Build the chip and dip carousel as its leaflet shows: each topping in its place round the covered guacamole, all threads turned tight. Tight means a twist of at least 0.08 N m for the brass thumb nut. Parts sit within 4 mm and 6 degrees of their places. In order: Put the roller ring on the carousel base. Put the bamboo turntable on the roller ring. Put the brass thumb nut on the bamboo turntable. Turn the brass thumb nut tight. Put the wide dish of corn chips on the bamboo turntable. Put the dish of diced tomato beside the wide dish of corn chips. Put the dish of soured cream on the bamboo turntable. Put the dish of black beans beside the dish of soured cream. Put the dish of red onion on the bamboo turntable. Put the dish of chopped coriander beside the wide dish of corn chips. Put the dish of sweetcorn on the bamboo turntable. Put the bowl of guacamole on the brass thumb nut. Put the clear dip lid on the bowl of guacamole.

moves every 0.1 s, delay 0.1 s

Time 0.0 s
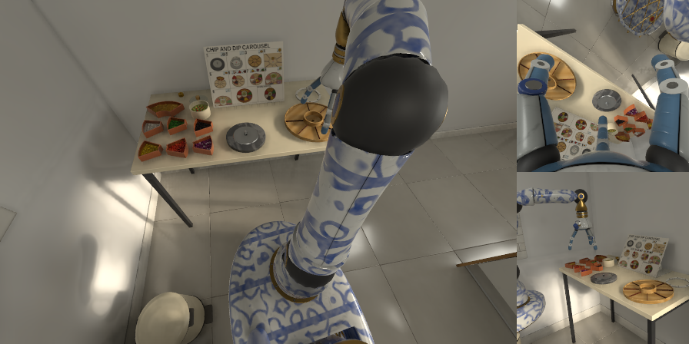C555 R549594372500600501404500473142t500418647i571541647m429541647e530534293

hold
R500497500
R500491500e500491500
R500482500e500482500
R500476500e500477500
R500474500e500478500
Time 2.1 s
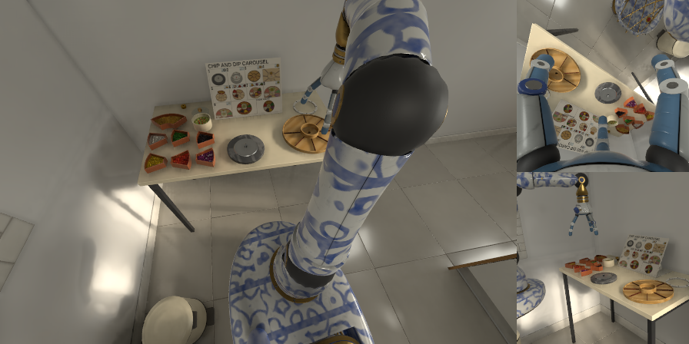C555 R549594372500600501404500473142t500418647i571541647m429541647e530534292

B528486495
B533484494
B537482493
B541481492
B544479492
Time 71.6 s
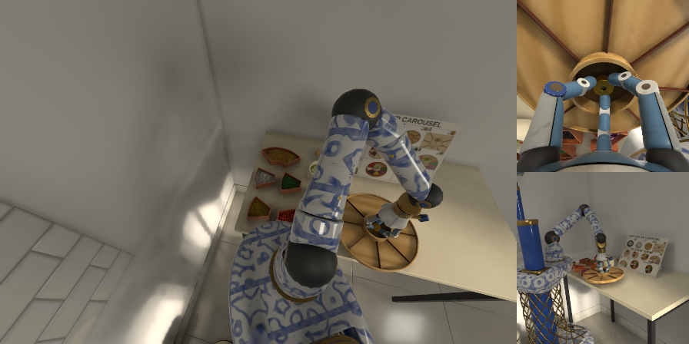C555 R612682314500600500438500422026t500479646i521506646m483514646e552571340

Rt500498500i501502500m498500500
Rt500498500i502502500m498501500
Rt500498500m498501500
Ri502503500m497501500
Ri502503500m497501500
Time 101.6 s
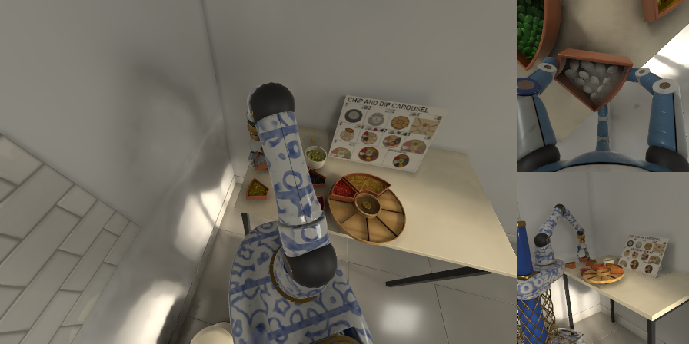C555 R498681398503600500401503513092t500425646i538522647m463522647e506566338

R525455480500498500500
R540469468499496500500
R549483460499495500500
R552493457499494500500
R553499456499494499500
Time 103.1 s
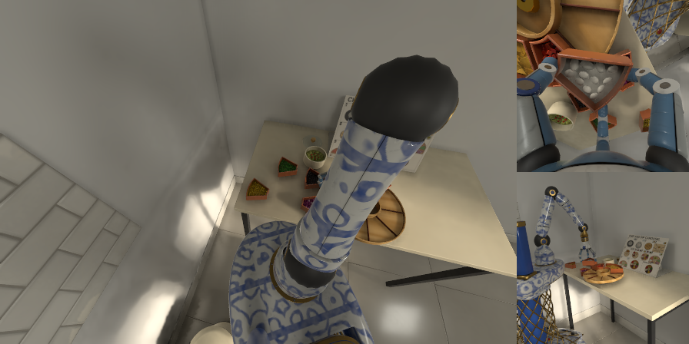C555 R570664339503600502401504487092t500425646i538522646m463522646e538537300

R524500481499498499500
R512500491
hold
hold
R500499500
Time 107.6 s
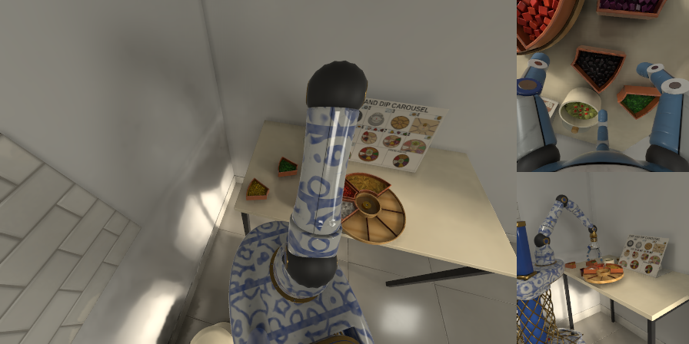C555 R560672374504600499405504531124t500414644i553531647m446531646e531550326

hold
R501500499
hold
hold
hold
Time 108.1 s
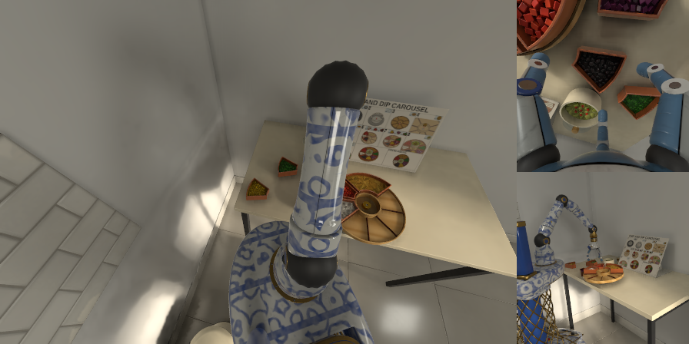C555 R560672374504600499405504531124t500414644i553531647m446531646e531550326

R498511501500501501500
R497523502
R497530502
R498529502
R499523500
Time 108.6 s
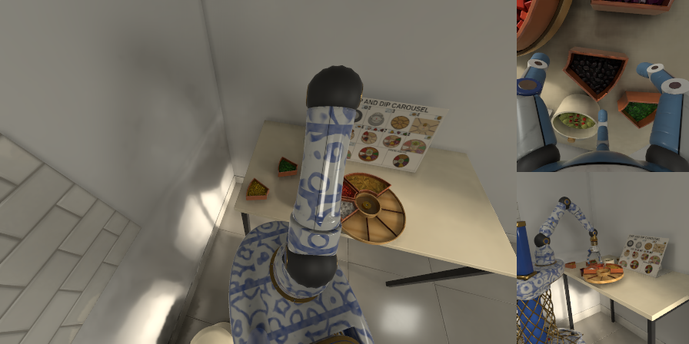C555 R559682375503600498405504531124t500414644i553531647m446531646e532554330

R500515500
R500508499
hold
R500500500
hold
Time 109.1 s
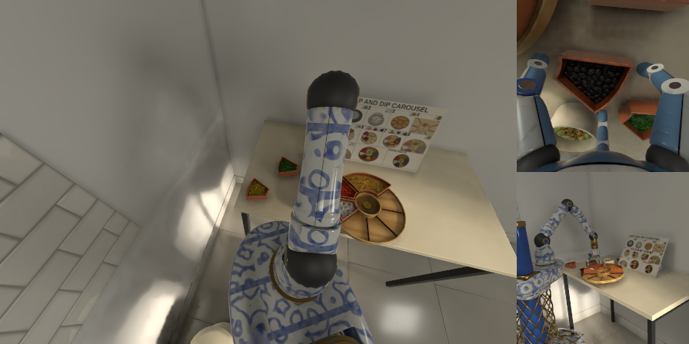C555 R559688375503600499405504531124t500414644i553531647m446531646e534558335

hold
hold
Rt500506502i488493500m512493500
hold
Rt500506502i488493500m512493500
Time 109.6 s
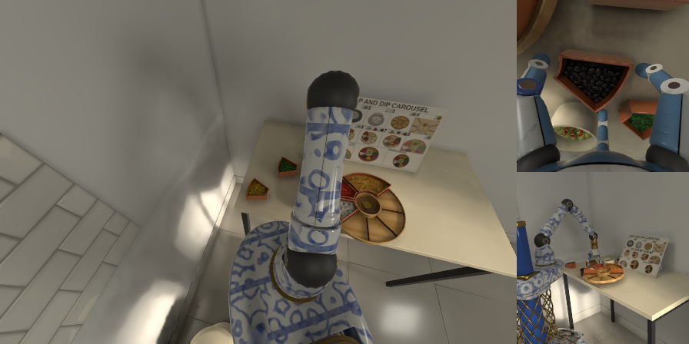C555 R559687375503600499405504531114t500416645i548528647m451528647e534558334

Rt500505501i492495500m508495500
Rt500505501
Rt500505501m505498500
Rt500506501m506497500
Rt500507501i498498500m507496500
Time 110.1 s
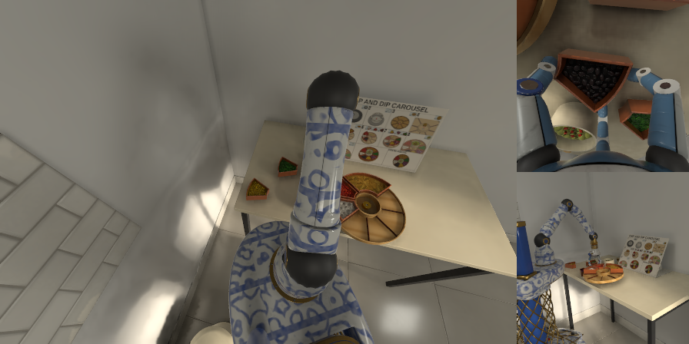C555 R559687375503600499405504531095t500423647i539523647m461523647e534558334

Rt500508500i497497499m507495499
Ri496496499
Ri495495499m505493499
Ri494494499m504492498
R500498500t500506502i493493499
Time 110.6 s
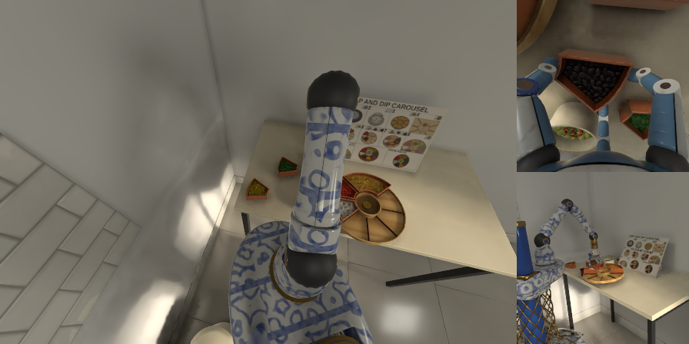C555 R559687375503600499405503532092t500425646i538522647m463522647e534558334

R500488500
R501475499500502500500
R502461496500509500500
R504453492500518499500e485476474
R507459486501532499500e485479475
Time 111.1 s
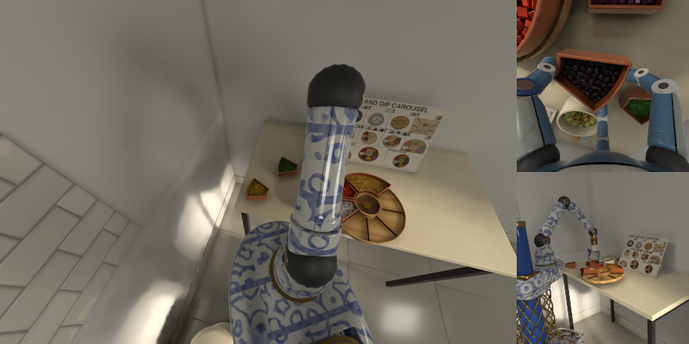C555 R560676374503600499408503540091t500424646i536521647m463521646e532553329

R509472481502543500500e488485480
R511484479502548500500e491490486
R511491479501549499500
R511495478501549499500
R511498478501549500500
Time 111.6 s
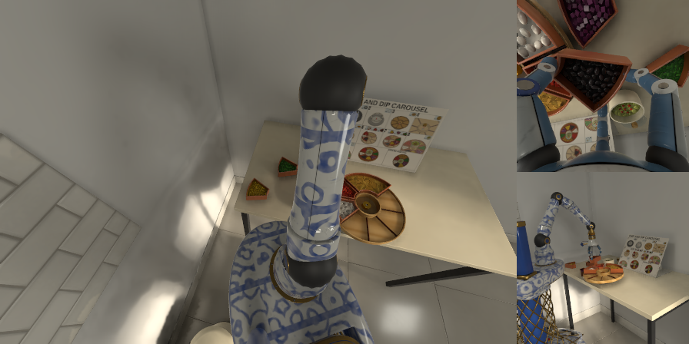C555 R565665364503600500464501593091t500424646i536521647m463521646e526545319

R511499479501549500500
R511499480501549500500
R511499479501549500500
R511499478501549499500e492501500
R511500478501549499500e492502502
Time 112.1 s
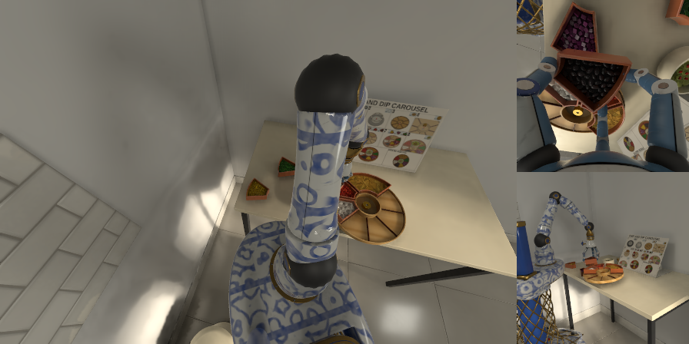C555 R570664353502600500551499586091t500424646i536521647m463521646e524544317

R511500479501549500500e493502503
R512499479501549500500e495503504
R511499479501549500500e494503505
R510500479501549500500e494504506
R511500478501549500500e495505507
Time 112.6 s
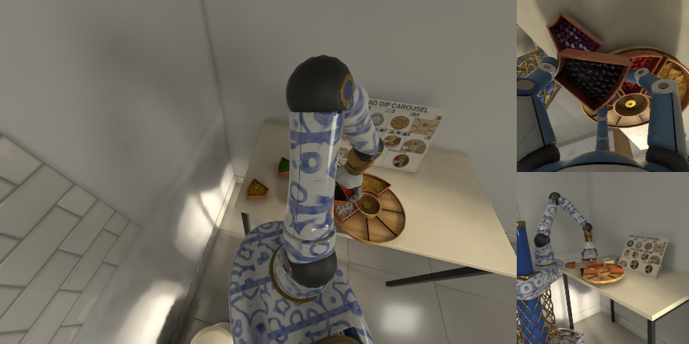C555 R576664342502600500599498514091t500424646i536521647m463521646e521545319

R511500478501549500500e495507509
R511499479501548500500e496508511
R511499479501549500500e497509512
R511499479501549500500e499510513
R511499479501549500500e499511514
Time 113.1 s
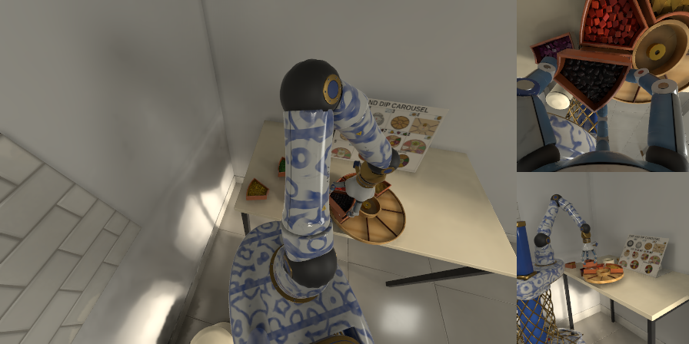C555 R582664330502600501573499432091t500424646i536521647m463521646e519548324

R511500479501549500500e502513516
R511500479501549501500e504514517
R511500478501549501500e507515516
R511499479501548501500e508515516
R511499480501547500500
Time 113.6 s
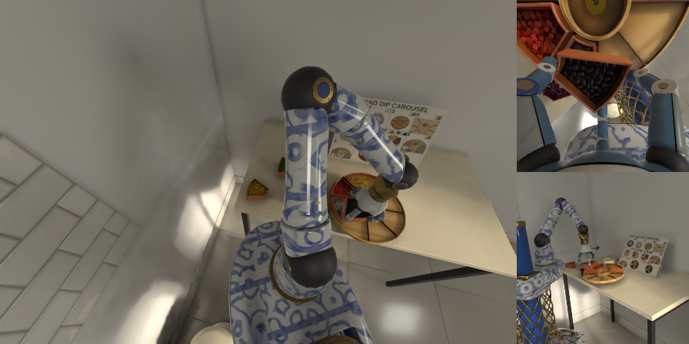C555 R588665319502600502492502400091t500424646i536521647m463521646e521555331

R509499483501540500500
R506500487500531501500
R504499492500517501500
hold
hold
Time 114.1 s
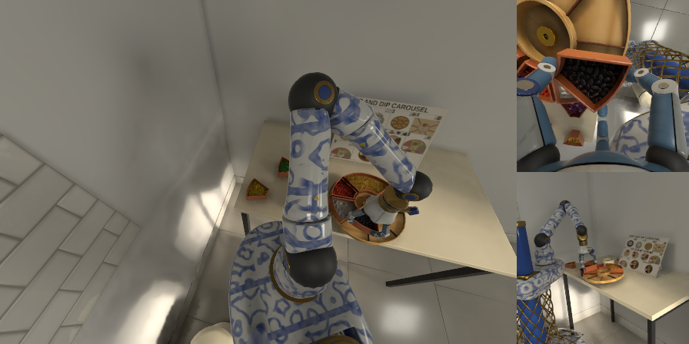C555 R592665312502600502441503419091t500424646i536521647m463521646e525561337

hold
R499510499499500499500
R499521497499500498500
R500524498
R500521499500499499500
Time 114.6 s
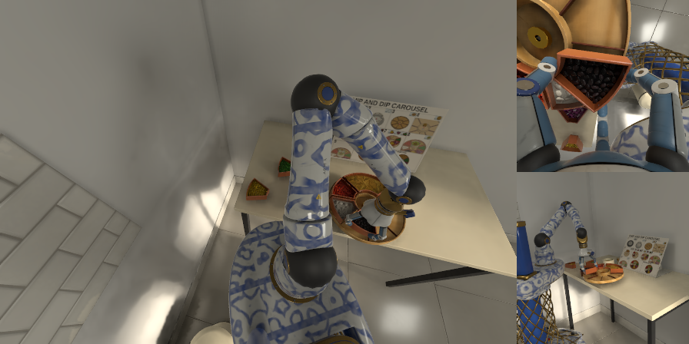C555 R591670312503600501441502419091t500424646i536521647m463521646e527562338

R500517499
R500512500
R500506500e503506504
hold
hold
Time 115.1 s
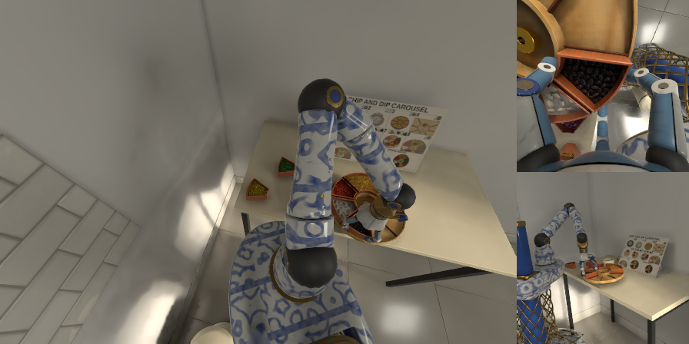C555 R592678311503600501442503419091t500424646i536521647m463521646e532566341

hold
Rt500502502i510506500m490506500
Rt500504503i512507500m488507500
Rt500508504i512507500m488507500
Rt500508504i512507499m488507499
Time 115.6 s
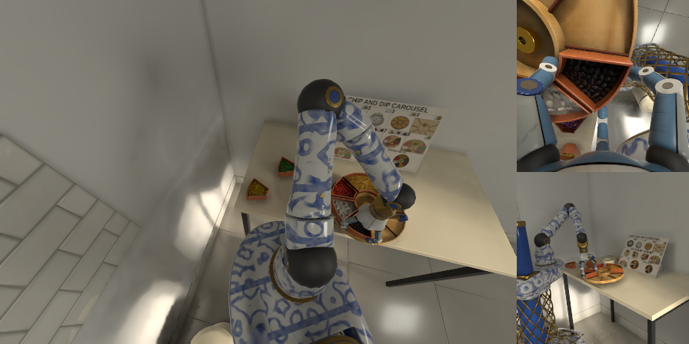C555 R592677312504600501442503419103t500424647i544526647m455525647e532566341

Rt500505503i508505500m492505500
Rt500500501i505502500m496502500
R499501499t500493498i501500500
Rt500486494
Rt500483492
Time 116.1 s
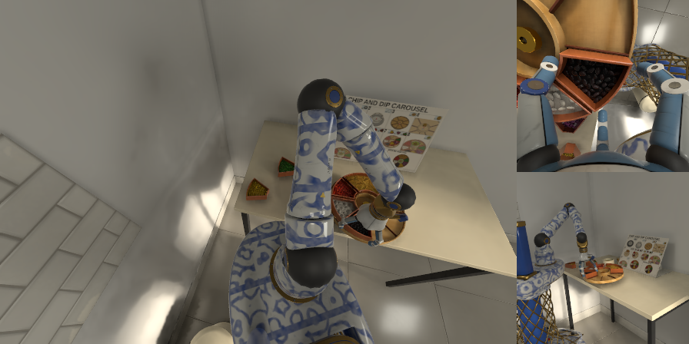C555 R592677312504600501442503419118t500421648i553531647m446530646e532566341

hold
Rt500497499
Rt500502502i501500500
R500498500t500504503m500501500
R499489502500494500500t500504502
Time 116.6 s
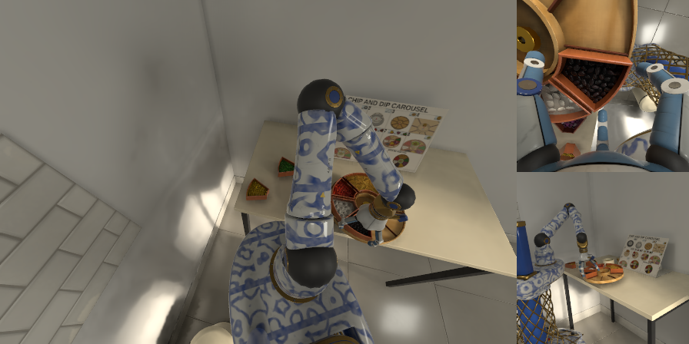C555 R592677311504600501442503419126t500409643i553530647m446530646e532566341

R497480505500485500500
R493480511499468501500i500501500
R490487516498454501500t500501500
R489494519498446501500
R489498519499445501500e493485485
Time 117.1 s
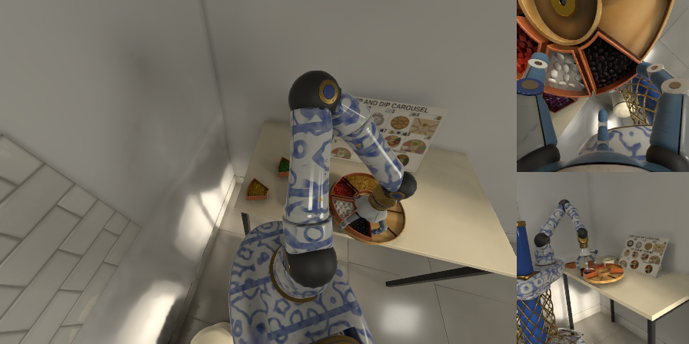C555 R588670317502600501490501400124t500413645i553531647m446531646e525559335

R489499519499445501500
R489500519499445501500
R488500518500446501500
R488500517500446501500
R486499516500445502500
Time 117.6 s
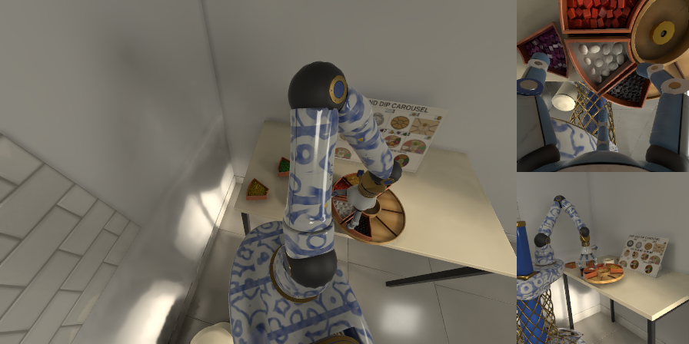C555 R582670327501600500579500438124t500413645i553531647m446531646e523551327

R486499515500446502500e503490486
R485500515501446502500e503491487
R484500514501445502500
R483500513501445501500
R483499512501445501500
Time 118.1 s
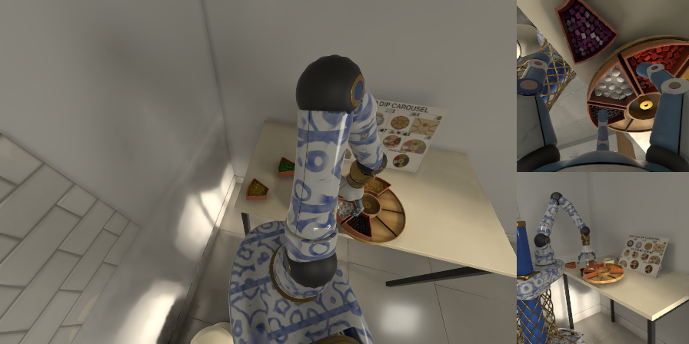C555 R574669334498600500594502533124t500413645i553531647m446531646e525545319

R482499511501446502500
R481500510501446502500
R480500509501445502500
R480500509502446502500
R481500509502445503500e504497494
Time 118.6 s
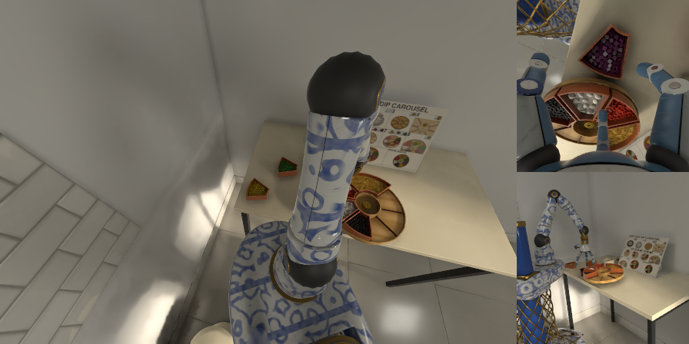C555 R564669340497600499524502597124t500413645i553531647m446531646e528541312

R481501509502447503500e502498496
R484505507502457502500
R489509505502470501500
R495508502501484501500
hold
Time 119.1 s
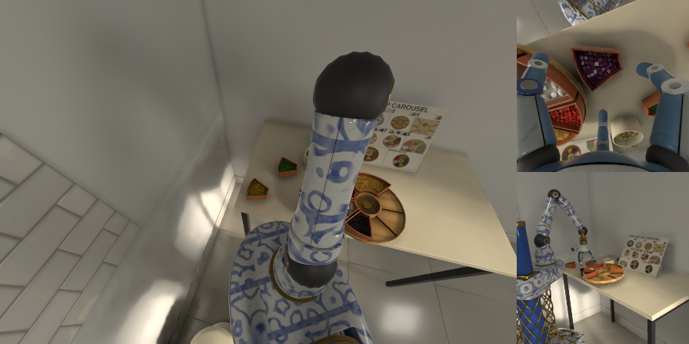C555 R556672344495600499451498587124t500413645i553531647m446531646e529541311

R500500500500500500500
hold
hold
Rt500504502i496497500m508495500
Rm512493501
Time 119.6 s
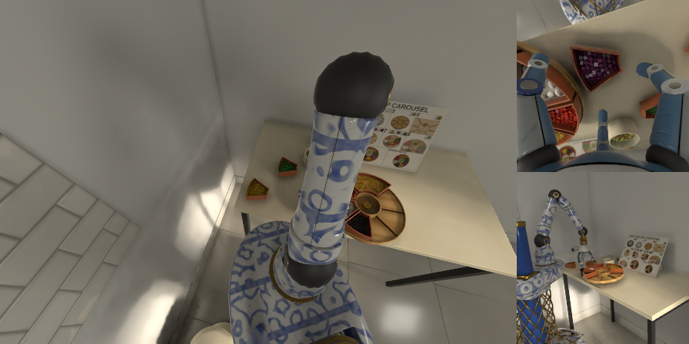C555 R556672344495600499449498586124t500413645i553531647m447531646e530541312

Rm512493500
Rm511494500
hold
hold
Rt500499500
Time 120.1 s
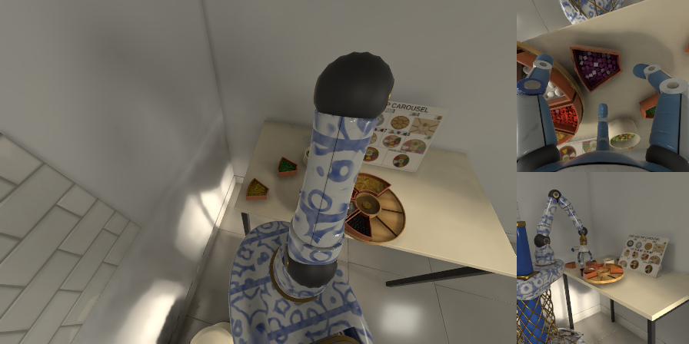C555 R556672344495600499449498586106t500417646i549528647m462522647e530541312

Rt500498500
hold
Rt500498499
hold
hold
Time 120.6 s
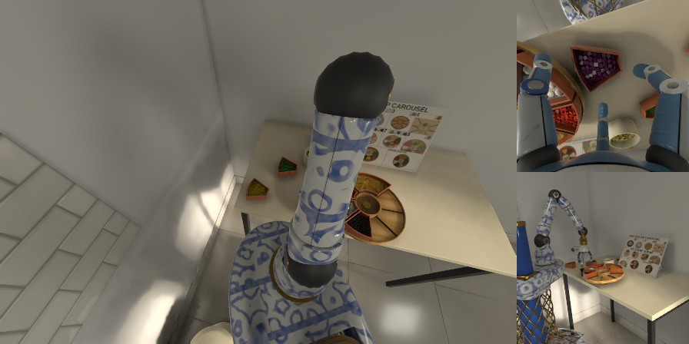C555 R556672344495600499449498586107t500415646i549528647m463522647e530541312

R499511501
R499522503
R499529503
R499528502
R500523500
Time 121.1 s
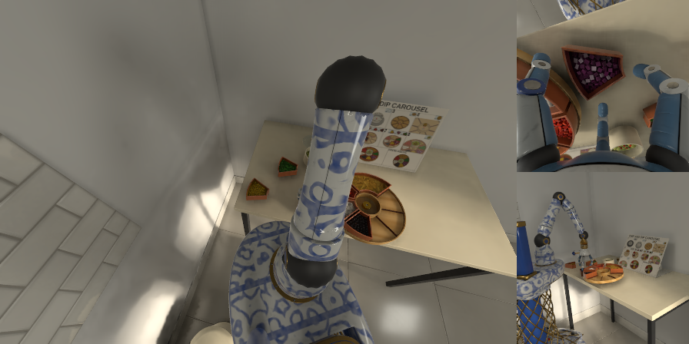C555 R556682345495600498449499586108t500414645i549528647m463522647e532545319

R500516499
R500508499
hold
hold
R500499500500501500500t500504500i492495500m508495500
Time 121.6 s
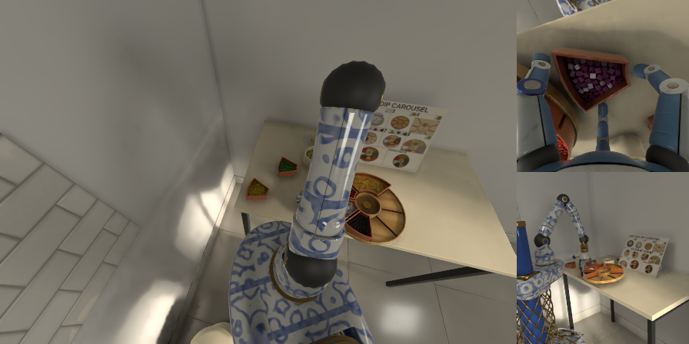C555 R556687345495600499450498586108t500414645i549528647m463522647e537549324

Rt500505501i488493500
Rt500505501m508495500
Rt500508502m506496500
R500500500t500508502i495497500
Rt500508501i495497499
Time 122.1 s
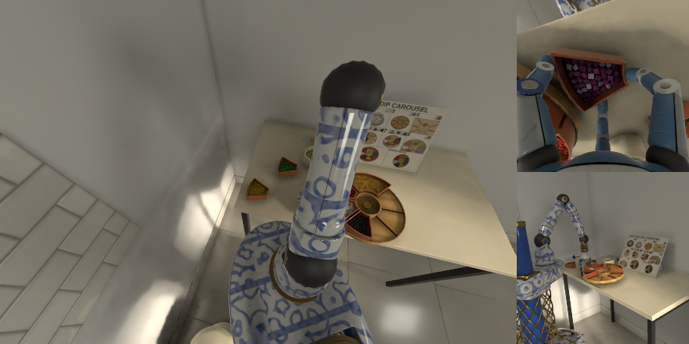C555 R556687345495600499450498587088t500422647i539522647m472516647e536549324

Rt500510502i494497500m503498500
Rt500512502i494496499m505497499
Rt500515503i494494499m507496499
Rt500516502i494492498m508495497
Rt500518503i494489498m509493497
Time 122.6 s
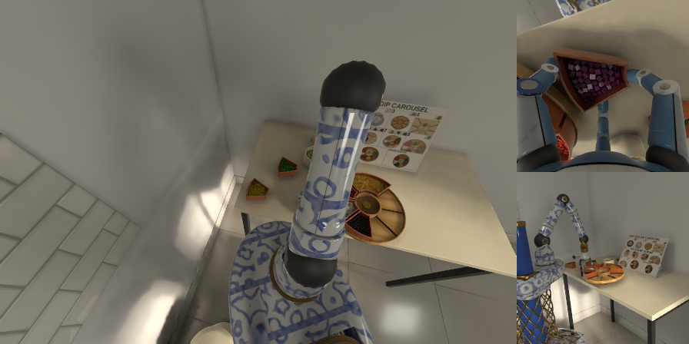C555 R556687345495600499450498587084t500427647i538524647m473517647e536549324

Rt500520502i494487498m509491496
hold
hold
R500488500t500510500i498496500m500497500
R500474500t500512500i496493499m499495499
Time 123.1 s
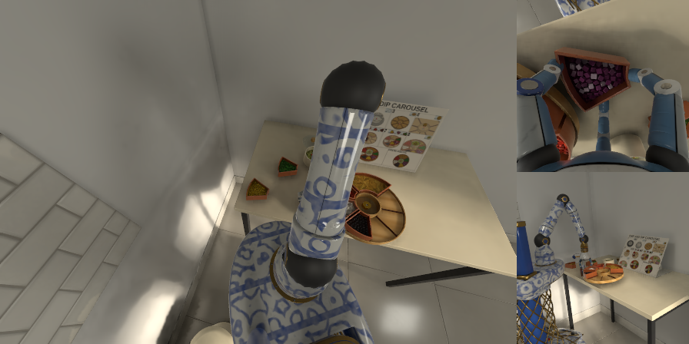C555 R556687344495600499450498587082t500430648i539525647m474518647e537549324

R501457500t500515501i495492499m499492499
R507447498500501500500t500520501m500489498
R528456493500503500500t500522501i496492499m503487497
R550472488499506500500i496491499m505487497
R565488485499508500500
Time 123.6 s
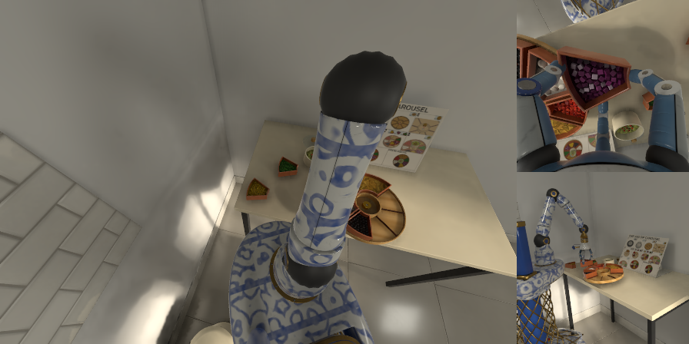C555 R563666343495600500453497588081t500434647i539527647m472516647e531539308

R568496484499508500500e526510515
R569499482499508500500e529514519
R570500483500509499500
R570500482500509499500
R569500482500508499500
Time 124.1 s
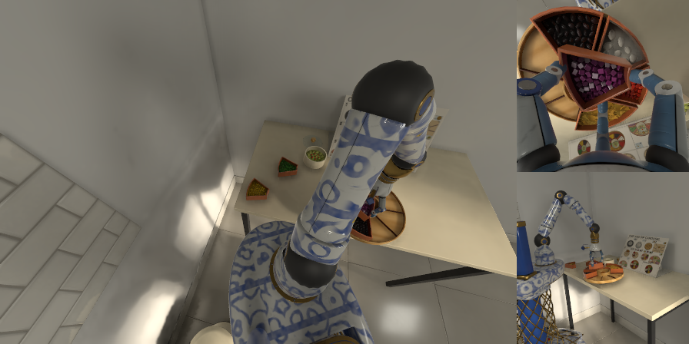C555 R599664334494600500467498594081t500435647i539527647m472516647e545544313

R565499484500508499500
R560499486500508499500
R546500489500506498500
R531500492500504498500
R515499496
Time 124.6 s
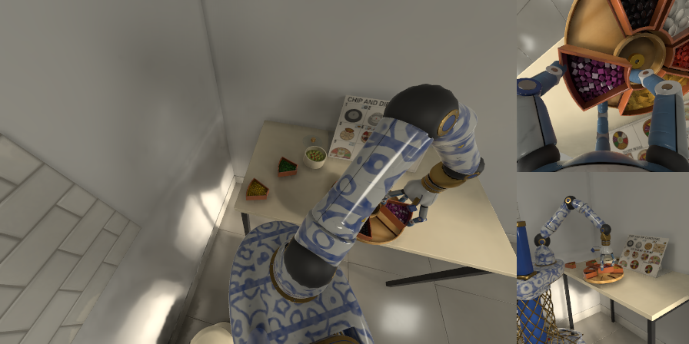C555 R628665326494600500478498598081t500435647i539527647m472516647e564555317

hold
hold
hold
R500499500
R500501500
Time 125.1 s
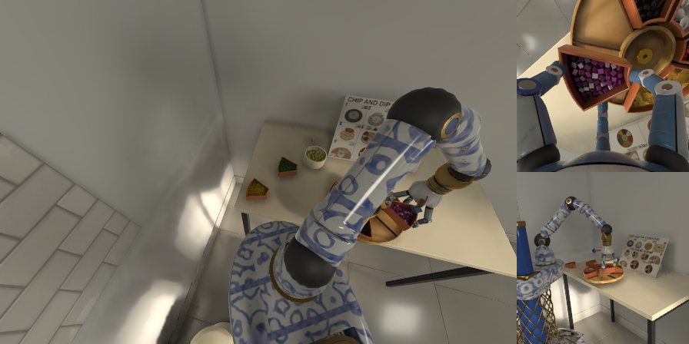C555 R630664326495600501479498598081t500435647i539527647m472516647e567556317

R501510500500497500500
R502520500501494501500
R502523500501495500500
R500521500500498500500e507511507
R499517501
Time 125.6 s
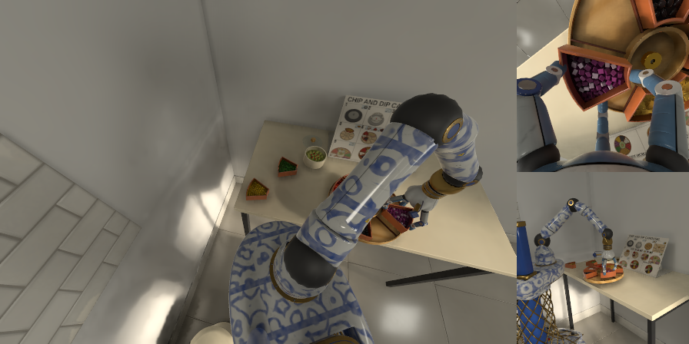C555 R631672326494600501474497596081t500435647i539527647m472516647e570559317

R500512501
R500506500
hold
hold
hold
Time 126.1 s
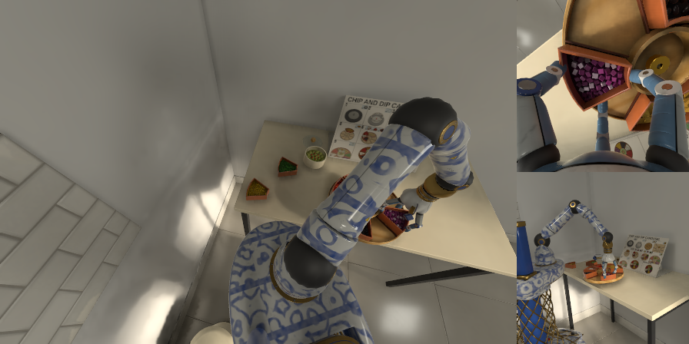C555 R631677326494600501474498596081t500435647i539527647m472516647e572562319

Rt500500501i508504500m491505500
Rt500495500i512507499
Rt500485496i512507499m491505500
R500500500t500482495i508505499m491506500
Rt500484495i501498500m496503500
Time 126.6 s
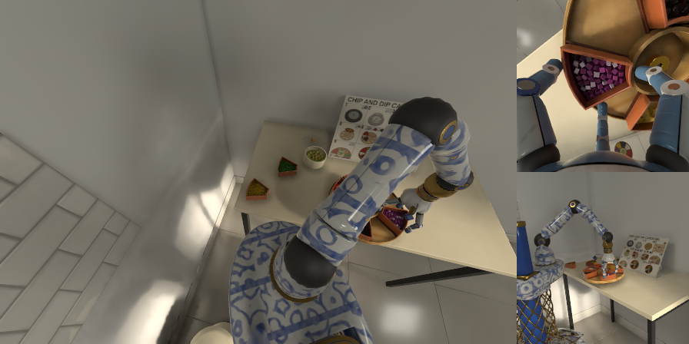C555 R631677326494600501474498596101t500426645i550534646m464520647e572562319

Ri498495501
Rt500494499
Rt500496499i498496500
Rt500496499
Rt500495499
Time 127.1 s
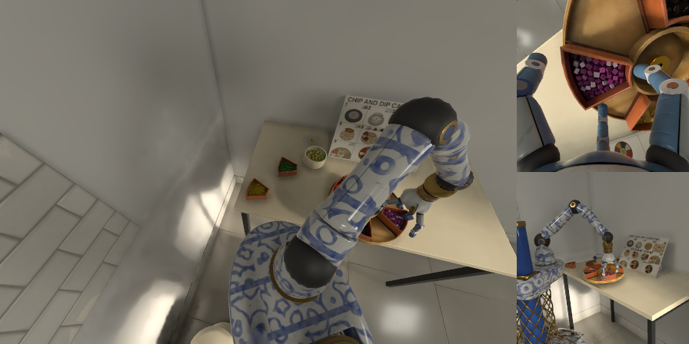C555 R631677326494600501474498596111t500411641i549529647m460523647e572562320

Rt500496499
Rt500495498
Rt500507504i491494500
Rt500497499
Rt500494497i491495500
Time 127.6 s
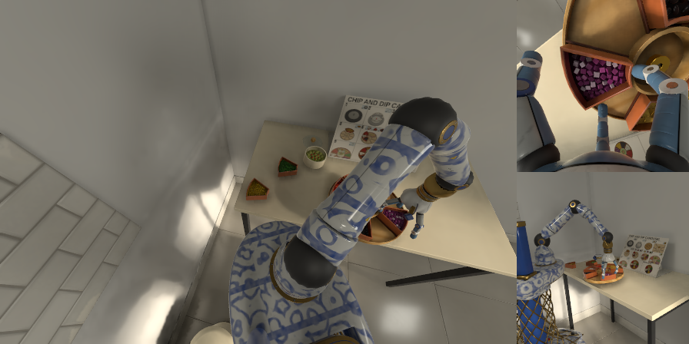C555 R631677326494600501474498596110t500409642i546526647m460523647e572562320

Rt500491495i489494500
Rt500492495i488494499
Rt500494496i488493498
Ri488493498
Rt500496498i489492498
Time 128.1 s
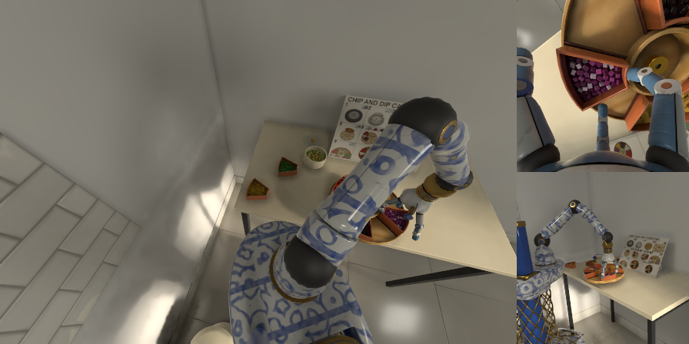C555 R631677326494600501474498596113t500398635i540523647m460523647e572562319

Rt500497498
Rt500496497
Rt500497497i491492498
Rt500498498i492492499
Rt500499499
